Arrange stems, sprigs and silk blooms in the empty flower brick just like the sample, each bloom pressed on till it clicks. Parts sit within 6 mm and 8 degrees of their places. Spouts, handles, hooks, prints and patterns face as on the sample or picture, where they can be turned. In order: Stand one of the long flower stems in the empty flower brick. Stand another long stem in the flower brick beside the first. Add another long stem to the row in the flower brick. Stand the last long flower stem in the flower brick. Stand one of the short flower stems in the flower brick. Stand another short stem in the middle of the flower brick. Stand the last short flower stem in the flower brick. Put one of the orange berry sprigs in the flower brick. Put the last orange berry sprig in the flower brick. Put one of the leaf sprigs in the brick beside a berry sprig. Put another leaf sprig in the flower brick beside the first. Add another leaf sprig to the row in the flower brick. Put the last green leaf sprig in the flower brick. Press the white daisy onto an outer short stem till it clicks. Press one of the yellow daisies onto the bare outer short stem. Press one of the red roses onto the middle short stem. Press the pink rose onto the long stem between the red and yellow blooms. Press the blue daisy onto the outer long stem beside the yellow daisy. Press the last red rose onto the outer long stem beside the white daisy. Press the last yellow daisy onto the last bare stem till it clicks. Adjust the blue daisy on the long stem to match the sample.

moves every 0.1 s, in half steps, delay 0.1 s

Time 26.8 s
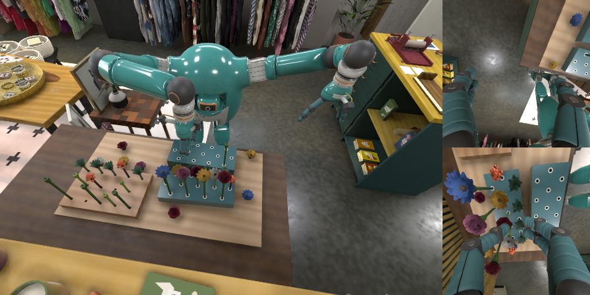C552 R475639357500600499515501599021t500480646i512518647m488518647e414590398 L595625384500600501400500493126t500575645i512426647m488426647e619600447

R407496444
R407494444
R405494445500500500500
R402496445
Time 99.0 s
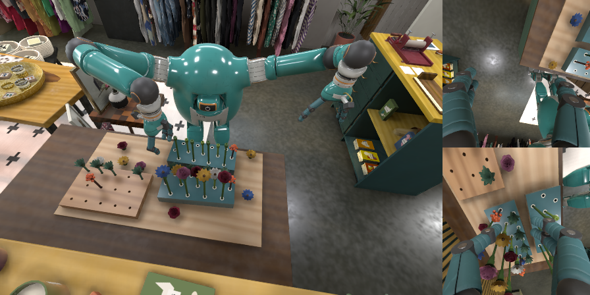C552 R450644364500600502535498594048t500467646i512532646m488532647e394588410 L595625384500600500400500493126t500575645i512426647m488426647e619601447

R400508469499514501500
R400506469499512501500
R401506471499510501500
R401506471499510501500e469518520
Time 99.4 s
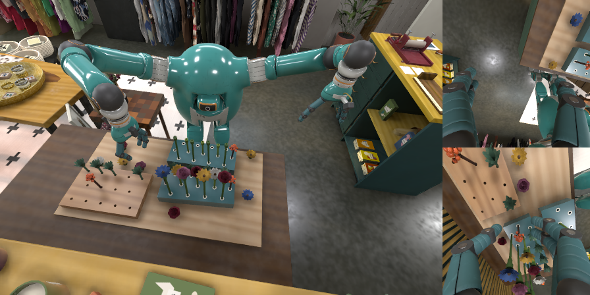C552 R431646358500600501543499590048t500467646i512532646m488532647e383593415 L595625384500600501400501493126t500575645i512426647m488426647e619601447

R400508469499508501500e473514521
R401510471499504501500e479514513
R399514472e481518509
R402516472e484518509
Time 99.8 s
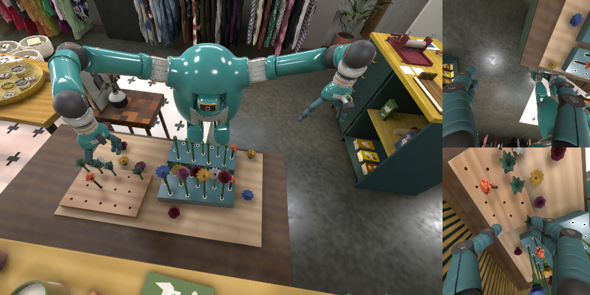C552 R409647352500600500548500588048t500467646i512532646m488532647e377597419 L595625384500600501400501493126t500575645i512426647m488426647e619601447

R412524474499500501500
R426530478
R453530486
R478526493
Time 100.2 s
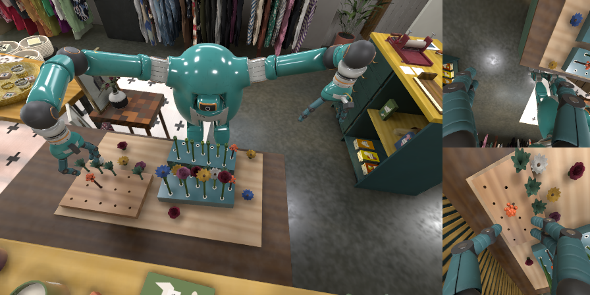C552 R388653346500600500548500588048t500467646i512532646m488532647e374601419 L595625384501600501400501493126t500575645i512426647m488426647e619601447

R493514498
hold
hold
hold
hold
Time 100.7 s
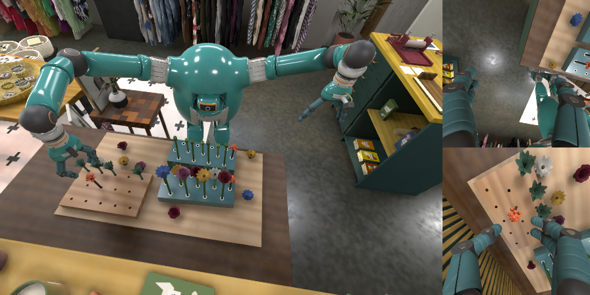C552 R386656346500600500548500588048t500467646i512532646m488532647e373602419 L595625384501600501400501493126t500575645i512426647m488426647e619601447

R497516497
R492532494
R493548495
R497554497t500505500i500496501m500495500
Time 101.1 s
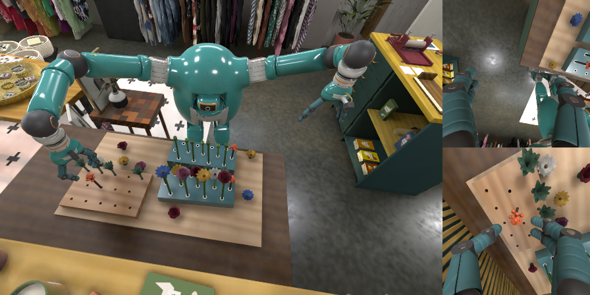C552 R385661345500600500548500588048t500467646i512532646m488532647e373604419 L595625384501600501400501493126t500575645i512426647m488426647e619601447

R500546500499502499500t500506500i500495501m500494500
R500532500i500495500
R500516500t500506500i500494500m500494500
Rt500506500i500494500m500494500
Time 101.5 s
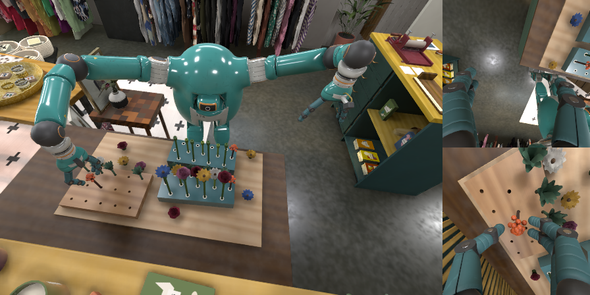C552 R385670345500600500549500587038t500472646i512527647m488527647e372606419 L595625384501600501400501493126t500575645i512426647m488426647e619601447

Rt500506500i500494500m500494500
Rt500502499i500498499m500498499
Rt500505498i500497498m500496498
Rt500509497i500494498m500494498
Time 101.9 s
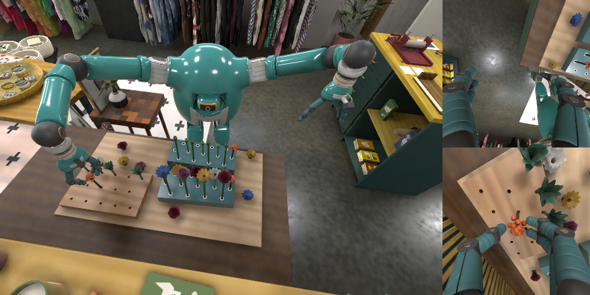C552 R385670345500600499549500587033t500474646i512524647m488524647e372607419 L595625384501600501400501493126t500575645i512426647m488426647e619601447

Rt500510497i500493498m500493498
hold
Rm500492498
hold
R500496500
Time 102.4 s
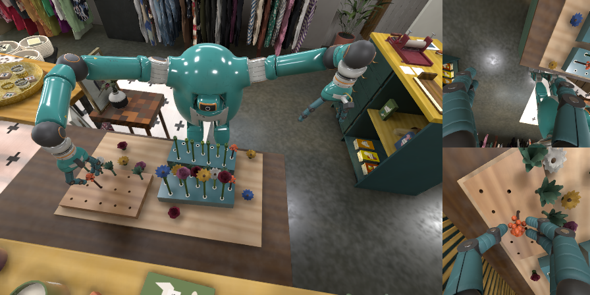C552 R385670345500600499549500587029t500477645i512523646m488523646e372607419 L595625384501600501400501493126t500575645i512426647m488426647e619601447

R500482500
R501464501
R511448503e508478503
R526438508
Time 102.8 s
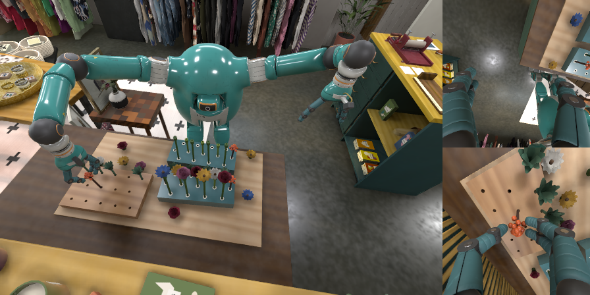C552 R385666345500600499549500587028t500477645i512522646m488523646e372606419 L595625384501600501400501493126t500575645i512426647m488426647e619601447

R554442521
R577456535
R585472550
R585486561
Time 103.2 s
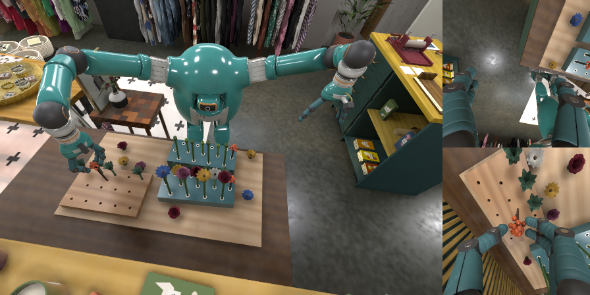C552 R394655348500600499549501587028t500477645i512522646m488522646e373601421 L595625384501600501400501493126t500575645i512426647m488426647e619601447

R581490567
R580488568e499484514
R579480564e507478510
R583472560
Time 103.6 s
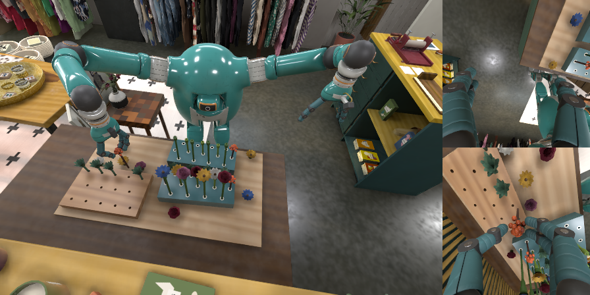C552 R414651363500600499549501587028t500477645i512522646m488522646e371598425 L595625384501600501400501493126t500575645i512426647m488426647e619600447

R583468557
R584466554
R584470554503500500500
R586476554
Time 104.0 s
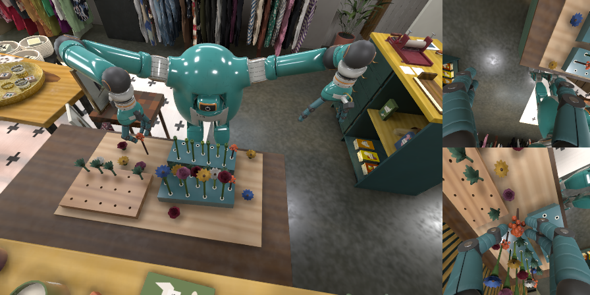C552 R430645375500600498549502587028t500477645i512522646m488522646e375593425 L595625384501600501400501493126t500575645i512426647m488426647e619601447

R588490553
R584506551
R565534539
R543554526
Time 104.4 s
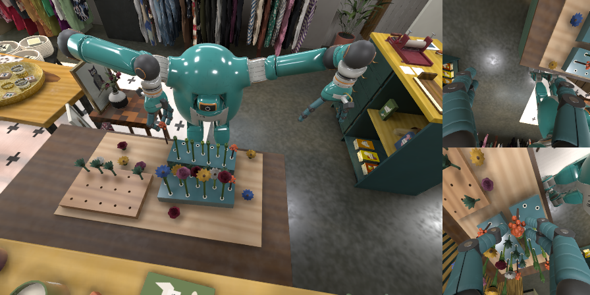C552 R452642388499600499549501587028t500477645i512522646m488522646e384586420 L595625384501600501400501493126t500575645i512426647m488426647e619601447

R521550514
R507534505
R500518500
hold
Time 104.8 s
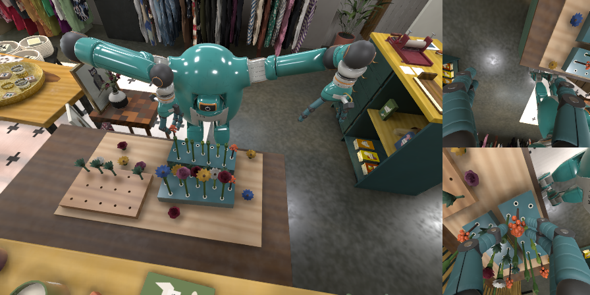C552 R458652392500600500549501587028t500478645i512522646m488522646e387587416 L595625384501600501400501493126t500575645i512426647m488426647e619601447

hold
hold
hold
R493510504497500500500
R483520508494500500500
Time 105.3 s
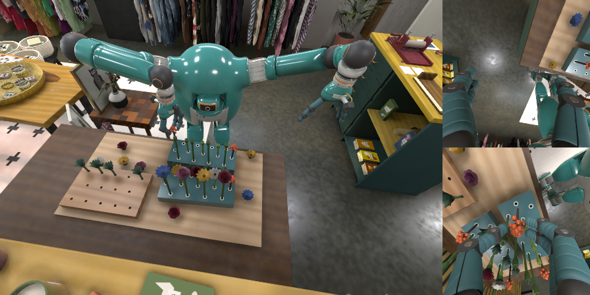C552 R457652392500600499549501587028t500478645i512522646m488522646e387587416 L595625384501600501400501493126t500575645i512426647m488426647e619601447

R484526506496500501500
R490530504
R496528501
R500520500
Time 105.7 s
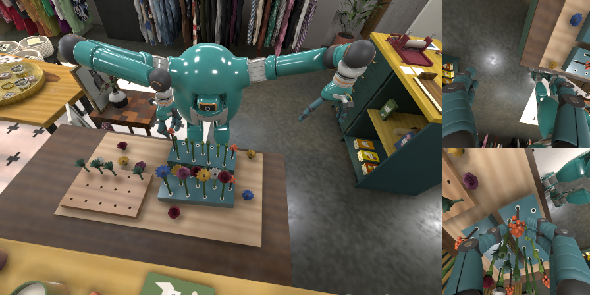C552 R455658393499600497548503587028t500478645i512522646m488522646e384589417 L595625384501600501400501493126t500575645i512426647m488426647e619601447

hold
hold
hold
R500516500
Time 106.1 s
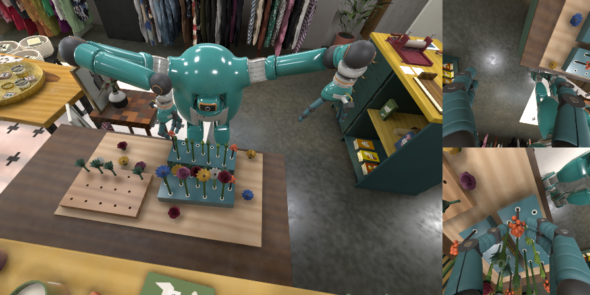C552 R455661393499600497548503587028t500478645i512522646m488522646e384590416 L595625384501600501400501493126t500575645i512426647m488426647e619601447

R500530500t500506498i500496499m500495498
R500534500500500497500t500502500i500499500m500498500
R501530501t500499500i500501500m500501500
R500518500t500498500i500502500m500502500
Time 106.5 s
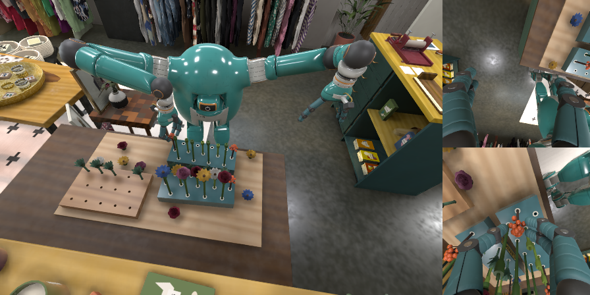C552 R455666393500600497549503587028t500477645i512522646m488523646e384592415 L595625384501600501400501493126t500575645i512426647m488426647e619601447

Rt500497500i500503500m500503500
R500500500t500496500i500504500m500504500
R500496500t500492500i500508500m500507500
R500484500
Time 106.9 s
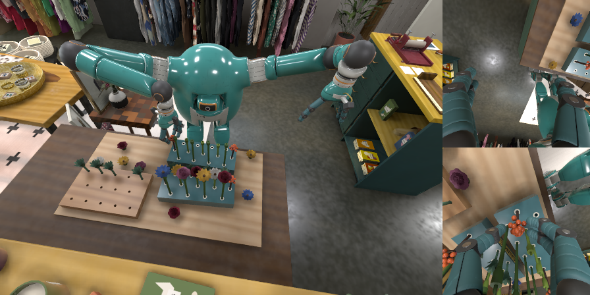C552 R455668393501600497549502587033t500474645i512525646m488525647e384593414 L595625384501600501400501493126t500575645i512426647m488426647e619601447

R497470497
R484458479m500502500
R467454457t500499500
R452460438501500501500
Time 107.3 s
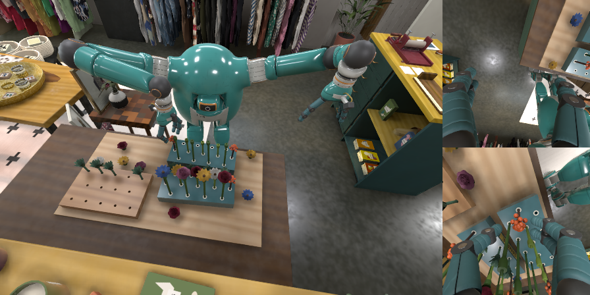C552 R453662391501600497549503587047t500467645i512532646m488531647e382592416 L596625384500600501400501493126t500575645i512426647m488426647e619601447

R446472428
R442484423501496501500e488510505
R439494423500492500500e491510502
R439508426500486500500
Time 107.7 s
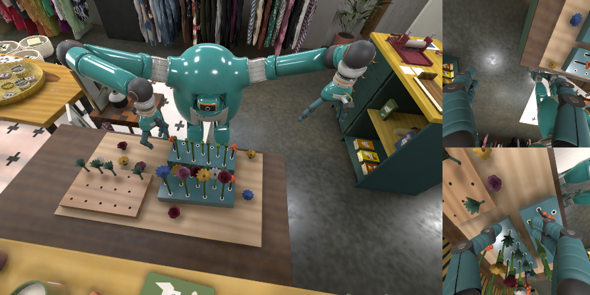C552 R442655376500600498547501588048t500467645i512532646m488532647e379594418 L595625384501600501400501493126t500575645i512426647m488426647e619601447

R439522429500480500500
R445530436499480501500
R455530447499484501500
R473528467
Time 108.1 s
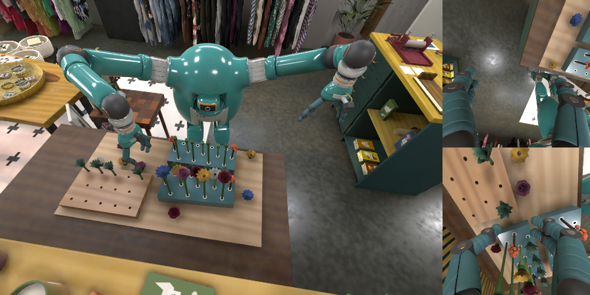C552 R430658362501600499538501593048t500467645i512532646m488532647e377599416 L595625384501600501400501493126t500575645i512426647m488426647e619601447

R488522484
R497512494499498501500
hold
R501500501500500500500
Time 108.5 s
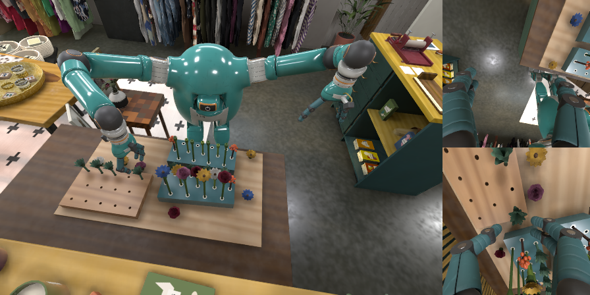C552 R425664356500600499532501595048t500467645i512532646m488532647e378601415 L595625384501600501400501493126t500575645i512426647m488426647e619601447

hold
hold
R499516501
R499534501
R499548501
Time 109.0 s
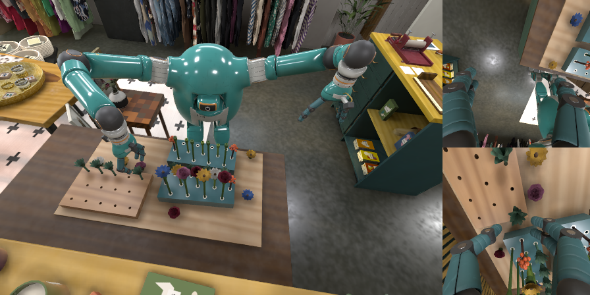C552 R425664356500600499532501595048t500467645i512532646m488532647e377601415 L595625384501600501400501493126t500575645i512426647m488426647e619601447

R499552501501500501500t500504500i500496500m500496500
R499544501t500505500i500495500m500495500
R500532500m500495500e500504497
R500516500t500505500i500495500m500495500e503498497
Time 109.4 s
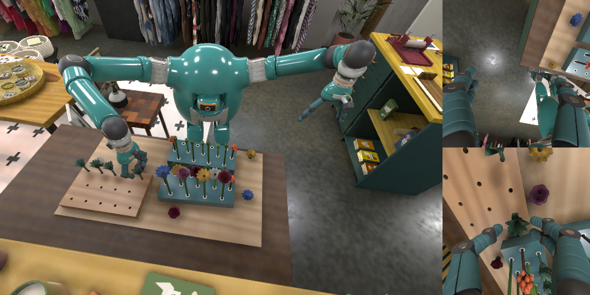C552 R424675356500600500532501595043t500470645i512530646m488529647e377605413 L595625384501600501400501493126t500575645i512426647m488426647e619601447

Rt500505500i500495500m500495500
Rt500505500m500495500
Rt500499500i500495500m500499500
Rt500502499i500499499m500498499
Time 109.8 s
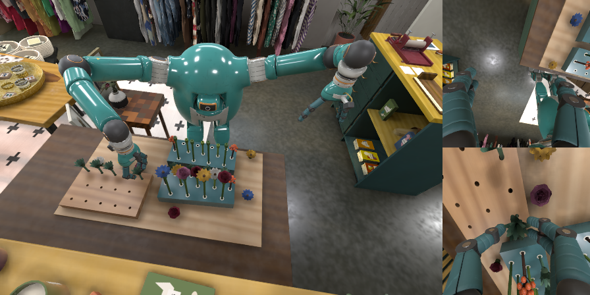C552 R424677356500600499532501595034t500474645i512525646m488525647e377604413 L595625384500600501400501493126t500575645i512426647m488426647e619600447

Rt500506498i500497499m500496499
Rt500510497i500496498m500494498
Ri500495499
Rt500508498i500494499m500493498
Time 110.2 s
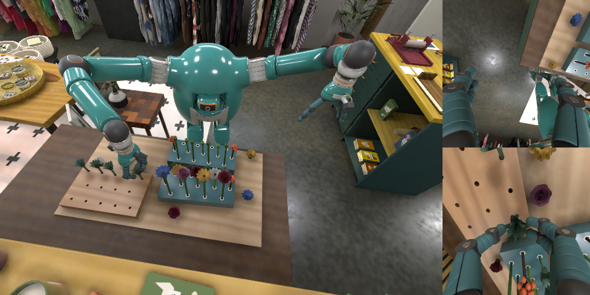C552 R424677356500600499532501595031t500475645i512524646m488524646e377604413 L595625384501600501400501493126t500575645i512426647m488426647e619600447

hold
R500498500
R500482500
R501462501
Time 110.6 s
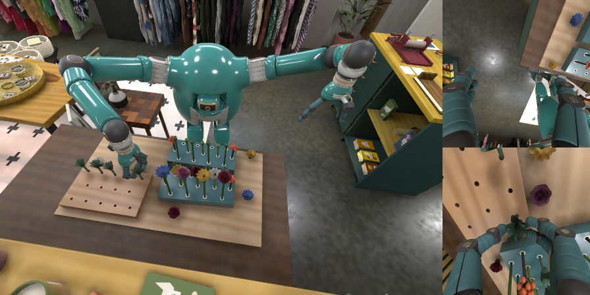C552 R424677356500600499532501595029t500477645i512523646m488523646e377604413 L595625384501600501400501493126t500575645i512426647m488426647e619600447

R508444509
R515432519
R529426538
R544426555
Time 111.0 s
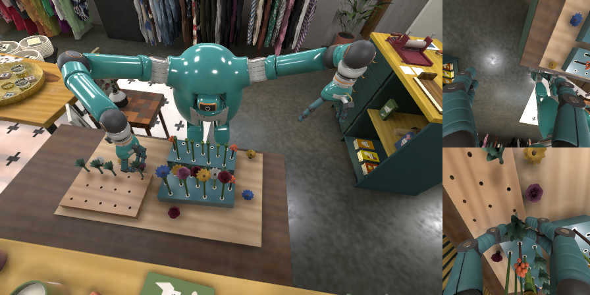C552 R426666358500600499532501595028t500477645i512523646m488522646e377601415 L595625384501600501400501493126t500575645i512426647m488426647e619600447

R553428562e508466517
R558432564e513462515
R560436564
R565438563
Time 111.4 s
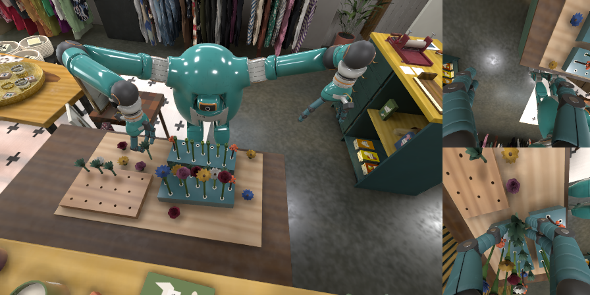C552 R437650371500600499532501595028t500477645i512523646m488522646e379594419 L595625384501600501400501493126t500575645i512426647m488426647e619601447

R570448563
R578456559
R588472553
R597486545e565460479
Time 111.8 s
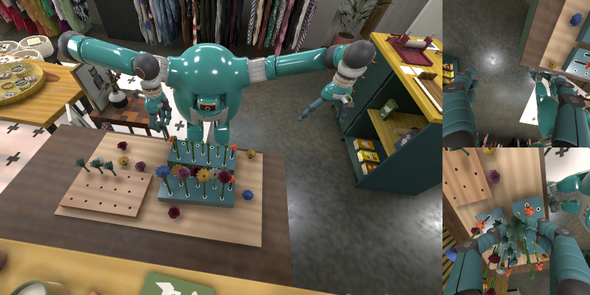C552 R452638385499600499532501595028t500477645i512523646m488522646e385586418 L595625384501600501400501493126t500575645i512426647m488426647e619601447

R602502535e576464474
R603514525e584472470
R604522514e591480467
R604524508i500494498e595486468
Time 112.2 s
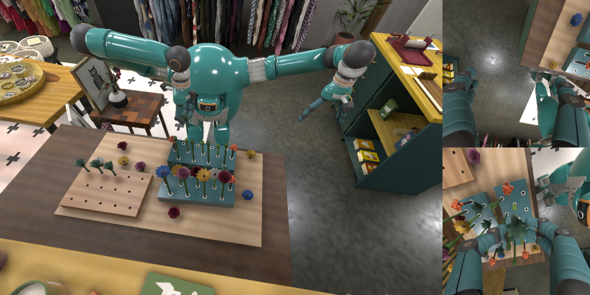C552 R475638394499600499532501595028t500477645i512523646m488522646e402579412 L595625384501600501400501493126t500575645i512426647m488426647e619601447

R606526504e599492473
R605530503499502499500
R602534500
R598542498
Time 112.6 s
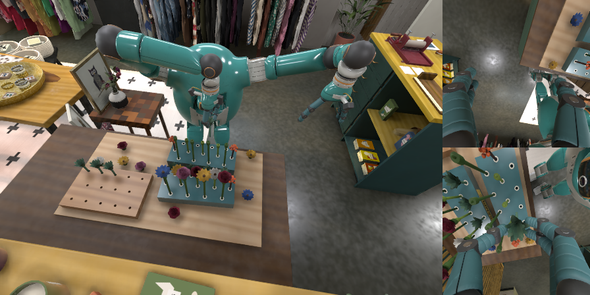C552 R495643395499600500532501595028t500477645i512522646m488522646e425577406 L595625384501600501400501493126t500575645i512426647m488426647e619601447

R582554499
R561560499
R534552499
R511536501
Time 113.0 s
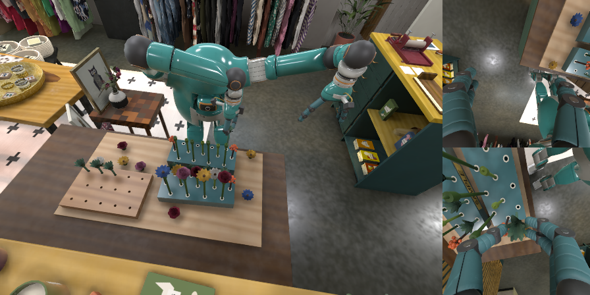C552 R516655395499600499533501594028t500477645i512522646m488522646e443582402 L596625384501600501400501493126t500575645i512426647m488426647e619600447

R501518501
hold
hold
hold
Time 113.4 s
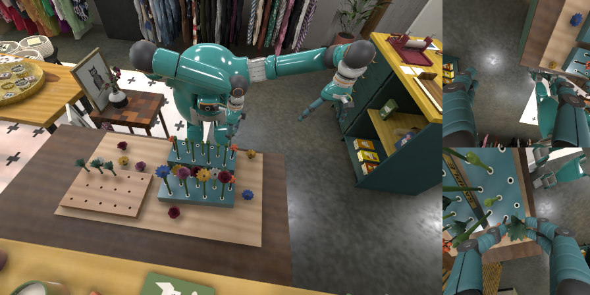C552 R518660395500600499533501594028t500477645i512522646m488522646e446584401 L595625384501600501400501493126t500575645i512426647m488426647e619600447

hold
R491510502501500501500
R484520506503500503500
R484528506503500503500
R490530504
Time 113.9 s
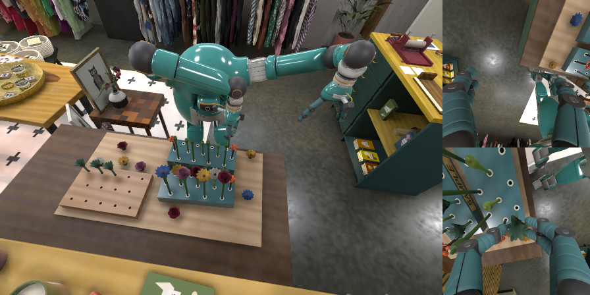C552 R516662396499600500533500595028t500477645i512522646m488522646e445584400 L595625384500600501400501493126t500575645i512426647m488426647e619600447

R496526501
R499520501
hold
R500504500
